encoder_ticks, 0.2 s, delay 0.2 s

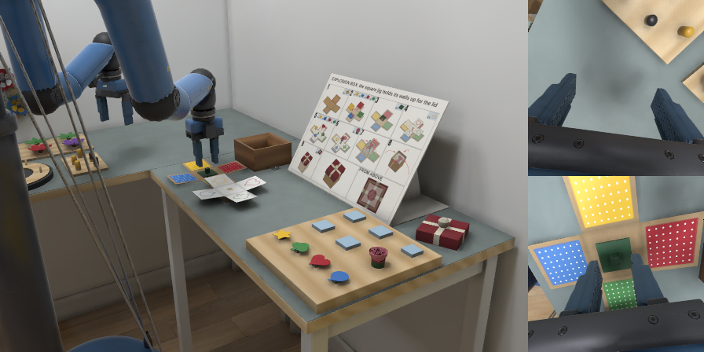R joints -35 16 75 0 -91 140, 453 49 43, 0 1 -100, 97 -26 0, 38. L joints 29 -4 115 0 -111 -15, 361 373 128, 0 0 -100, -25 97 0, 94. Torso joints 752. Base. Camera -368 -1041 533, 64 67 -37, 71 -70 -3
1647,2234,2897,2049,1017,3644,38,2382,2005,3355,2048,782,1881,94,752,0,0,2048

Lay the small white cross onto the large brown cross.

1647,2232,2918,2049,997,3645,38,2382,2005,3356,2048,782,1881,94,752,0,0,2048
